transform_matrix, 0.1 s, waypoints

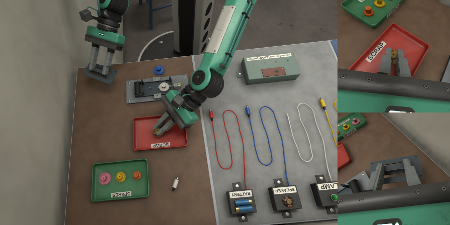R 486 -4 94, 82 14 -56, 16 -99 -1, 39. L 544 261 37, 74 -34 -58, -43 -90 -1, 11. Base. Camera 680 434 691, -28 -25 -93, -54 84 -7
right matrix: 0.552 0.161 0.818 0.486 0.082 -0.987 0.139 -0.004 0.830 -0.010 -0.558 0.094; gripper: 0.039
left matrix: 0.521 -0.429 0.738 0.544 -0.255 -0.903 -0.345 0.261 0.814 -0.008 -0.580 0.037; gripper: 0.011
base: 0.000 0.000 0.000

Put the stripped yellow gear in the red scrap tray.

right matrix: 0.551 0.169 0.817 0.486 0.086 -0.985 0.147 -0.004 0.830 -0.011 -0.557 0.095; gripper: 0.029
left matrix: 0.522 -0.430 0.736 0.544 -0.254 -0.903 -0.347 0.261 0.814 -0.006 -0.581 0.025; gripper: 0.008
base: 0.000 0.000 -0.001
